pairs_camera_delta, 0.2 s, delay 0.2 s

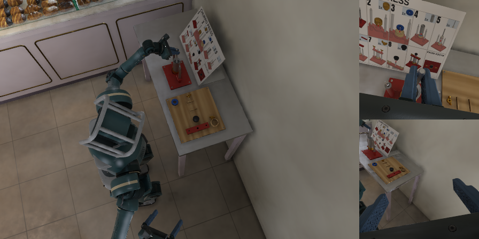R -49 395 1213, 51 -56 65, 84 17 -52, 110. L -16 -405 1812, 74 -2 67, 33 88 -34, 9. Base. Camera 1819, 1 -36 -93

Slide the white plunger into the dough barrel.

R: position x=+0 y=-1 z=+0 | L: position x=-1 y=+22 z=+55 rotation rx=-0.4 ry=-0.5 rz=+0.2 grip=-9 | base forward=+0 left=+0 turn_left=+0.0
